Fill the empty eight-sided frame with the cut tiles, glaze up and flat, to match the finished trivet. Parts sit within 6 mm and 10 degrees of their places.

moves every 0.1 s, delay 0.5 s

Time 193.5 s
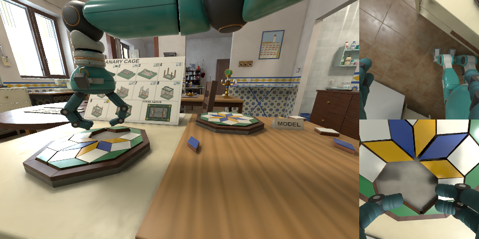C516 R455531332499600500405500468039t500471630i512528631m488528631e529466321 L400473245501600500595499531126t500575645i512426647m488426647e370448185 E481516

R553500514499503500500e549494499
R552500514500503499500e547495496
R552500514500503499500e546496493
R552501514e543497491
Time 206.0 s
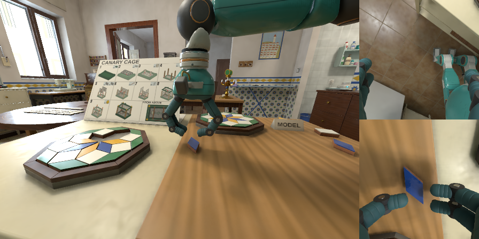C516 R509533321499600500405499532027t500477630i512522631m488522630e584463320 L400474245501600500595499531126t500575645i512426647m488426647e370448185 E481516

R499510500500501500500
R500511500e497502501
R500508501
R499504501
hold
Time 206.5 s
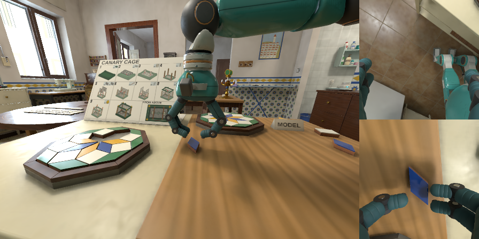C516 R510533321500600500405500532027t500477630i512522631m488522630e584463320 L400474245501600500595499531126t500575645i512426647m488426647e370448185 E481516

hold
Rt500504499i500495499m500496500
Rt500505499i500494499
Rt500505500m500495501
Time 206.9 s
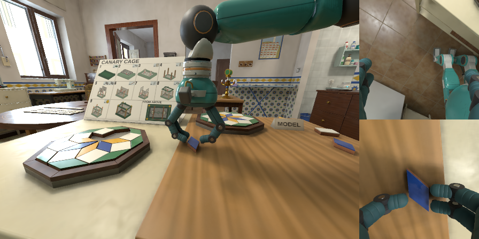C516 R510537321500600500405500533027t500477630i512522631m488522630e583463321 L400473245501600500595499531126t500575645i512426647m488426647e370448185 E481516

Rt500499500i500499500m500495500
Rt500499499m500500499
Rt500502498i500498499m500498498
R501500500
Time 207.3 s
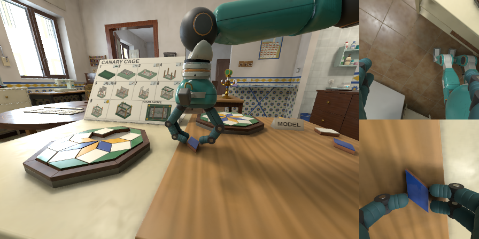C516 R510537321500600500405500533022t500480629i512519631m488519630e583464321 L400473245501600500595499531126t500575645i512426647m488426647e370448185 E481516

R500494500t500503499i500497499m500498500
R498487500t500504499i500496499
R491484500500497500500t500504498m500497499
R481484501500494500500t500505498i500495498m500496498
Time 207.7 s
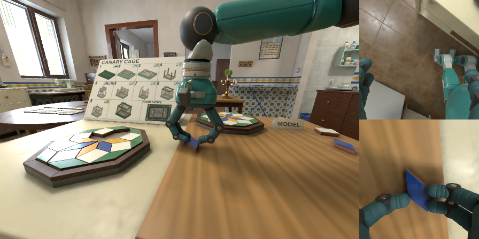C516 R510537321500600500405500533021t500479629i512518631m488517630e583464321 L400473245501600500595499531126t500575645i512426647m488426647e370448185 E481516

R470488503500491499500t500506497
R461493504500488500500
R455497505500487500500
R453499505500486500500e453502506
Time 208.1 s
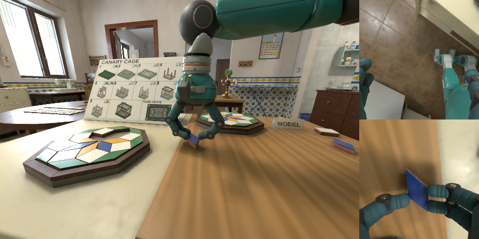C516 R508533321500600500405500531020t500480629i512517631m488517630e582462321 L400473245501600500595499531126t500575645i512426647m488426647e370448185 E481516

R452500505501486500500e452501503
R451500505501487500500e454504500
R451499505500487501500e453504497
R452500505500487501500e454504494
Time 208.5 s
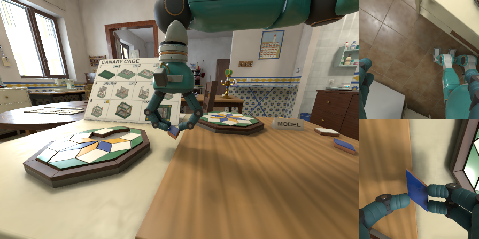C516 R493529323500600500401500515020t500480630i512517631m488517630e567462325 L400473245501600500595499531126t500575645i512426647m488426647e370448185 E481516

R453501505501486501500e454503491
R456501504501486501500
R463502503500487500500
R470503503500488500500
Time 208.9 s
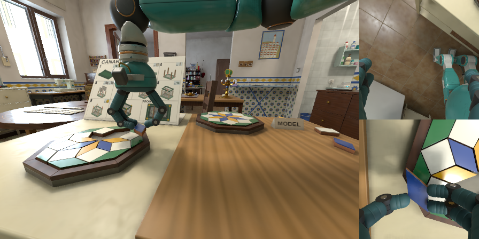C516 R470528324501600500400500493020t500480630i512517631m488517630e544462325 L400472242501600500594499533126t500575645i512426647m488426647e371447182 E481516

R479505503501490501500
R486505502501492501500
R493504501
hold
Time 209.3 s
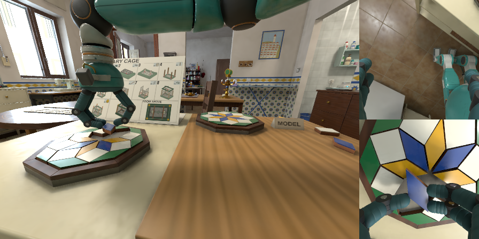C516 R452529326501600499404500473020t500480630i512517631m488517630e525464320 L400472242501600500594499533126t500575645i512426647m488426647e371447182 E481516

hold
hold
R501502500
R501504500
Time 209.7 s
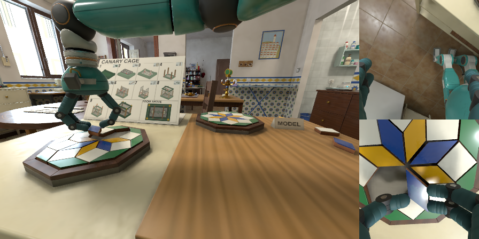C516 R445530327500600500408500462020t500480630i512517631m488517630e518466317 L400472242501600500594499533126t500575645i512426647m488426647e371447182 E481516

R501506500
R500507500
R499506501500499500500
R498504501
R499502501
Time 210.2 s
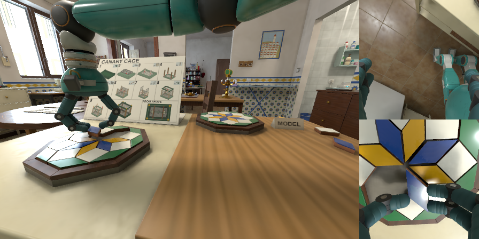C516 R445531327500600500407500462020t500480630i512517631m488517630e519466317 L400472242501600500594499533126t500575645i512426647m488426647e371447182 E481516

R500501500
hold
hold
Rt500504498i500496499m500497499
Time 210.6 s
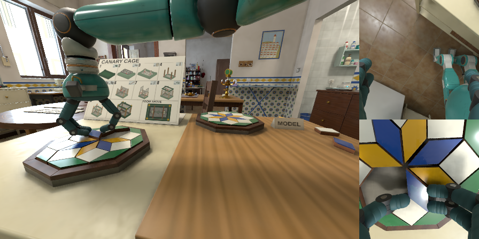C516 R445534327500600500408500461020t500480630i512517631m488517630e518468317 L400472242501600500594499533126t500575645i512426647m488426647e371447182 E481516

Rt500502499i500499499m500499499
Rt500499500i500501500m500501500
Rt500498500i500502500m500502500
Rt500497500i500503500m500503500
Rt500498500i500503500m500503500
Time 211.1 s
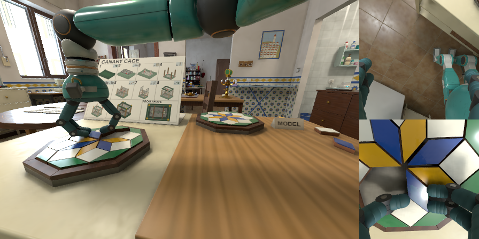C516 R445534327500600500408500461020t500480630i512517631m488517630e518468317 L400472242501600500594499533126t500575645i512426647m488426647e371447182 E481516

hold
hold
R500499500
R500493500
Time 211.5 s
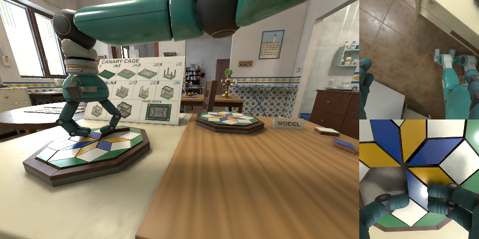C516 R445534327500600500408500461023t500479630i512518631m488518630e518468317 L400472242501600500594499533126t500575645i512426647m488426647e371447182 E481516

R501487500t500497500i500504500m500504500
R510486501500499500500t500494500i500507500m500507500
R521488501500497500500e522490510
R534492502500495500500e534490513
R543496503500494500500
R549499503500493500500
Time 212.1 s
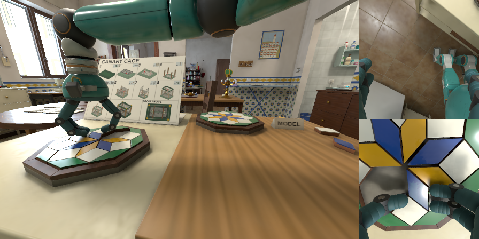C516 R445532327500600500408500461026t500477629i512521631m488521630e519467317 L400472242501600500594499533126t500575645i512426647m488426647e371447182 E481516

R553502503499493499500
R554500504499494499500
R554499504500494500500e552495503
R555500503500493500500e553494499
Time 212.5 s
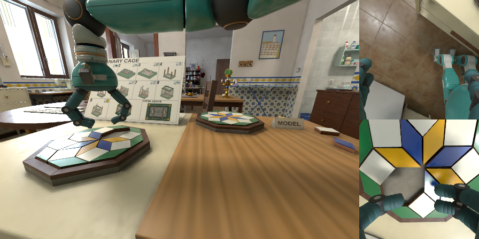C516 R456527328500600501410500457038t500472629i512527631m488527630e533463323 L400471242501600501594499533126t500575645i512426647m488426647e371446182 E481516

R554500503500493500500e551495495
R554499504500494499500e550494491
R555501504499494499500e551494487
R554500504499493500500
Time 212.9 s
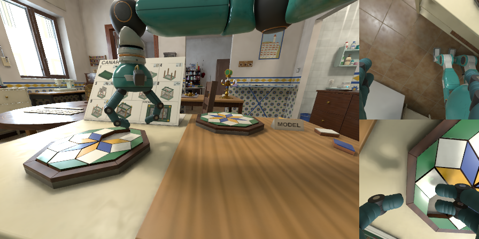C516 R480529330500600500413500450039t500472629i512528631m488528630e557464325 L400474245501600500595499531126t500575645i512426647m488426647e370448185 E481516

R553501503500493500500
R554500503500493499500
R554500504500494499500
R554500504500494500500
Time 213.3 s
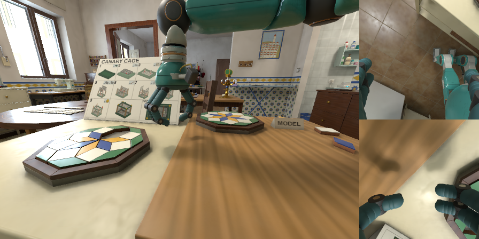C516 R504530334500600501420500440039t500471629i512528631m488528630e580462325 L401474246501600501595499533126t500575645i512426647m488426647e372449185 E481516

R554500504500493500500
R554500503500493499500
R554500504500494499500
R554500504500494500500
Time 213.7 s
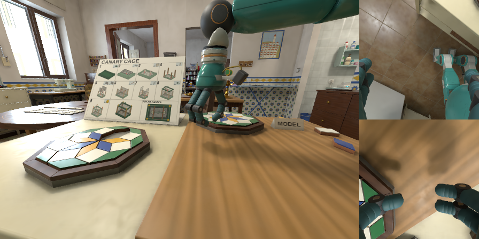C516 R527529333500600500425500433039t500471629i512528631m488528630e600459311 L400473245501600500595499531126t500575645i512426647m488426647e370448185 E481516

R555501504500493500500
R554501503500493500500
R554500503500493500500
R554500504501493499500
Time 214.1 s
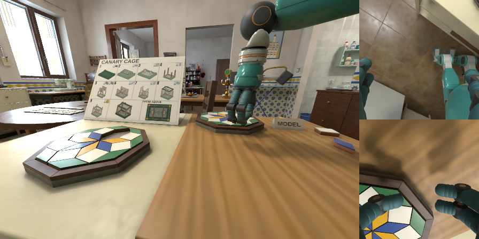C516 R551528335500600500432500426039t500471629i512528631m488528630e616453298 L400472246501600500595499531126t500575645i512426647m488426647e370447186 E481516

R553500504501494499500
R552501504500494500500e508494478
R548502503500493500500
R540504503500493500500
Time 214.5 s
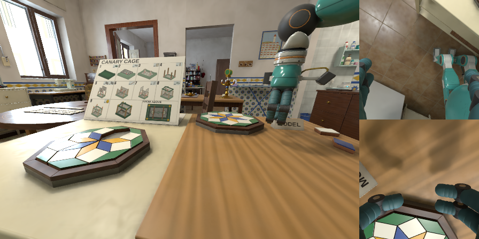C516 R574528336499600500440499420039t500471629i512528631m488528630e625448283 L400472246501600500595499531126t500575645i512426647m488426647e370447186 E481516

R534506502500494499500
R523508502500495499500
R515508501500496499500
R507506501
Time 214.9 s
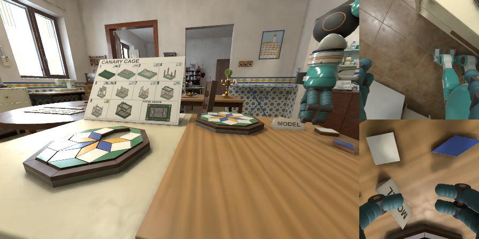C516 R597529337499600500448500415039t500471629i512528631m488528630e628446272 L400473245501600500595499531126t500575645i512426647m488426647e370448185 E481516

R502502501501499500500
hold
hold
R499504500
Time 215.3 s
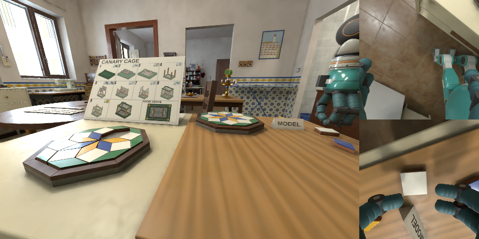C516 R607530339500600500456500410039t500471629i512528631m488528630e628444273 L400472242501600500594499533126t500575645i512426647m488426647e371447182 E481516

R499509501500501500500
R499511501
R500509500
hold
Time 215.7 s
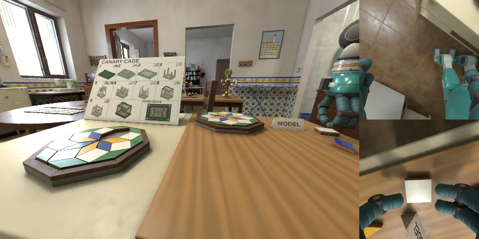C516 R609532339500600500459500409039t500471629i512528631m488528630e628444273 L400472242501600500594499533126t500575645i512426647m488426647e371447182 E481516

R500501500
hold
Rt500508500i500495500m500495500
hold
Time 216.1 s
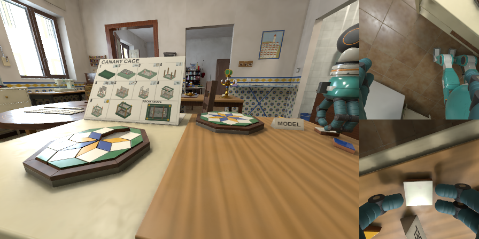C516 R609535339500600500458500409039t500471629i512528631m488528630e628445274 L400472242501600500594499533126t500575645i512426647m488426647e371447182 E481516

Rt500506500i500495500m500495500
Rt500499499i500499499m500499500
Rt500501498i500497498m500498499
Rt500502498
R500497500t500503498
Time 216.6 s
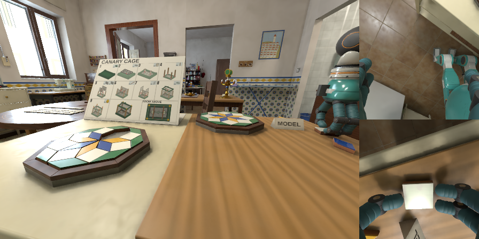C516 R609536339500600500458500409034t500475630i512526631m488526630e628445275 L400472242501600500594499533126t500575645i512426647m488426647e371447182 E481516

R500490500i500498500
R496484500500501500500t500504499m500498500
R489480500500502500500i500497499m500497499
R477482500500504500500t500505499i500496499m500496499
R464487499499506500500t500505498i500495498m500495498
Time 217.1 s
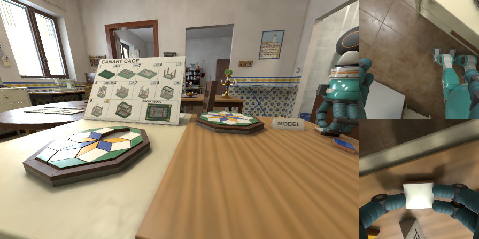C516 R609536339500600500458500409032t500475629i512524630m488524630e628445274 L400472242501600500594499533126t500575645i512426647m488426647e371447182 E481516

R455493499499507500500
R449497499500507500500
R447500499500507500500
R446500498500507500500
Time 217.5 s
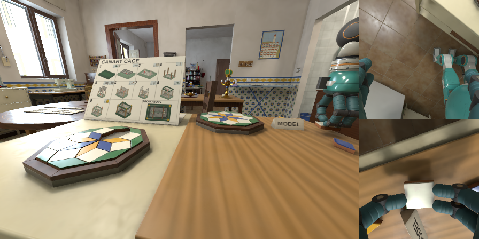C516 R607531341500600500455500411032t500476629i512525631m488525631e629447275 L401475246501600500595499533126t500575645i512426647m488426647e372450185 E481516

R446500499499507501500
R446500499499507501500
R447500499500507500500e479508533
R446500499500507500500e476509534
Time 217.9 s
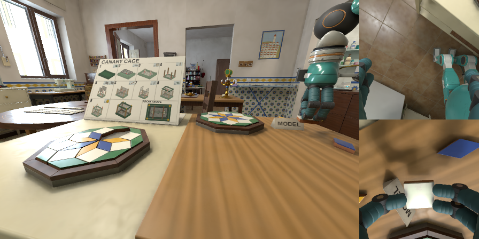C516 R585526339500600500447500415032t500476630i512524631m488524631e625447281 L400472242501600500594499533126t500575645i512426647m488426647e371447182 E481516

R446499499500507501500e472510534
R446501498500508501500e468512534
R446499499500508500500e464508533
R446499499500507500500
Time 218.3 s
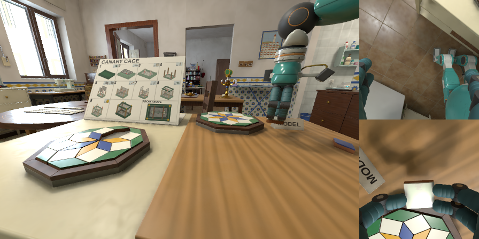C516 R562526338500600500439500421032t500476630i512524631m488524631e618452295 L400472242501600500594499533126t500575645i512426647m488426647e371447182 E481516

R447500499500507500500
R447501499500507501500
R446499499500507501500
R446499499500507500500e450505520
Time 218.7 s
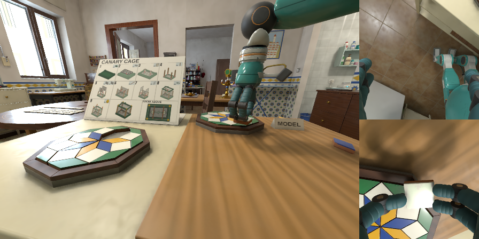C516 R541527337500600500429500430032t500476630i512524631m488524631e605457308 L400473245501600500595499531126t500575645i512426647m488426647e370448185 E481516

R446500499500507500500e450503516
R446500499500507501500e450503512
R447500499500507501500
R447500499500507500500
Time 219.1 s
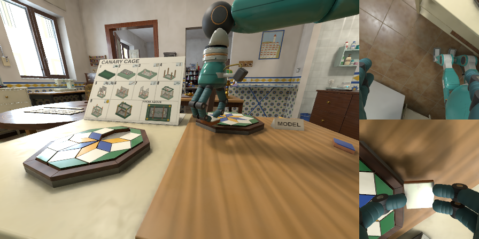C516 R517527337500600500422500438032t500476630i512524631m488524631e586461319 L400473245501600500595499531126t500575645i512426647m488426647e370448185 E481516

R448500499500507500500
R450501499500507501500
R455503499500507501500
R462506499500507500500e460503494
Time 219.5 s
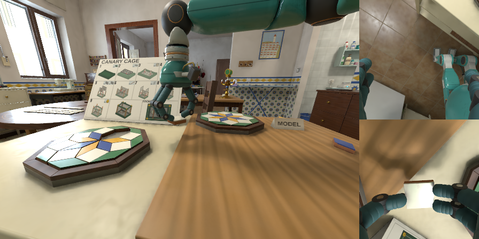C516 R492526336500600500417500445032t500476630i512524631m488524631e563461326 L400472242501600500594499533126t500575645i512426647m488426647e371447182 E481516

R472508500501506500500e471502494
R483509500501504501500e483504496
R491507500500503501500
hold
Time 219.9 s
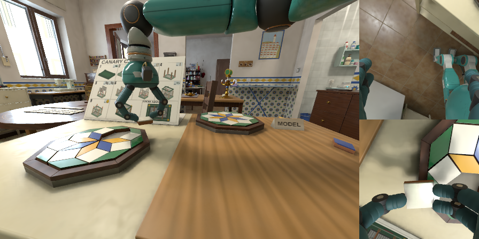C516 R472528337500600499410500456032t500476630i512524631m488524631e543465325 L400473245501600500595499531126t500575645i512426647m488426647e370448185 E481516

hold
Ri500496499
R500500500
R500501500
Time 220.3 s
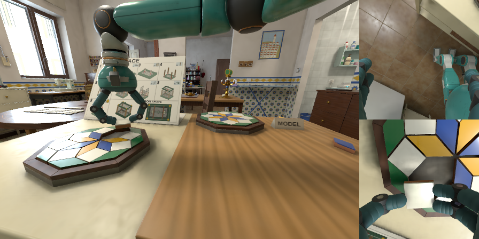C516 R460529335500600500408500461032t500476630i512524631m488524631e533465323 L400472242501600501594499533126t500575645i512426647m488426647e371447182 E481516

R501503499500501500500
R501505499
R500507500
R500507500
R501506501
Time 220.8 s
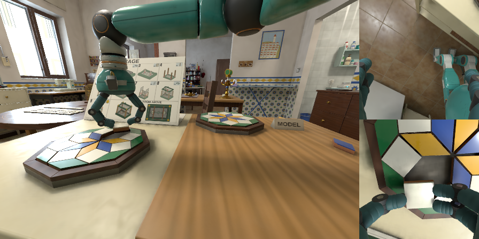C516 R460532336500600500407500464032t500476630i512524631m488524631e534467322 L400473245501600500595499531126t500575645i512426647m488426647e370448185 E481516

hold
R500501501
hold
R500500500
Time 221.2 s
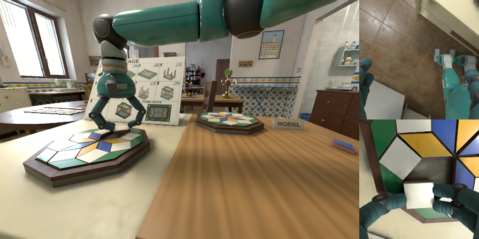C516 R461534336500600500406500465032t500476630i512524631m488524631e534468323 L400473245501600500595499531126t500575645i512426647m488426647e370448185 E481516

hold
Rt500503499i500498500m500497499
Rt500501500i500499500m500499500
Rt500498500i500502500m500502500
Rt500497500i500503500m500503500
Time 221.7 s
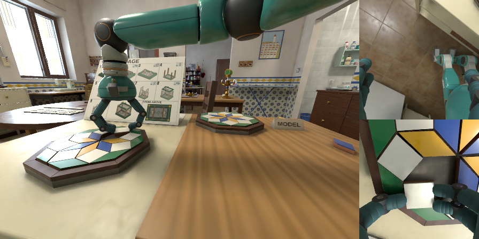C516 R461535337500600500406500465032t500476630i512524631m488524631e534469323 L400473245501600500595499531126t500575645i512426647m488426647e370448185 E481516

hold
Rt500498500
hold
hold
R500497500t500499500
